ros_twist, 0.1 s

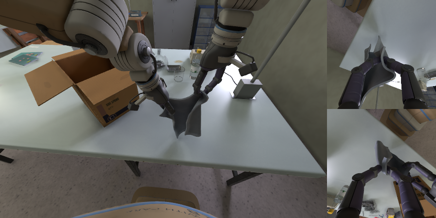R 399 -93 1055, 4 5 -100, -53 85 2, 0, tips 0 -7 147, 0 10 148. L 385 16 974, 18 -33 -93, 74 67 -10, 0, tips 0 9 145, 0 -8 145. Head 5 48. Camera 107 7 1294, 66 6 -75, 9 -100 0

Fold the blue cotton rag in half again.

right_twist: {linear: {x: -0.066, y: -0.002, z: -0.038}, angular: {x: -0.05, y: 0.04, z: 0.65}}
right_gripper: {position: 0.001}
right_thumb: {thumb_x: 0.000, thumb_y: 0.000, thumb_z: 0.000}
right_index: {index_x: 0.000, index_y: 0.000, index_z: 0.000}
left_twist: {linear: {x: -0.048, y: 0.055, z: 0.023}, angular: {x: 0.31, y: 0.08, z: -0.59}}
left_gripper: {position: 0.000}
left_thumb: {thumb_x: 0.000, thumb_y: 0.000, thumb_z: 0.000}
left_index: {index_x: 0.000, index_y: 0.000, index_z: 0.000}
head: {pan: 0.00, tilt: 0.00}
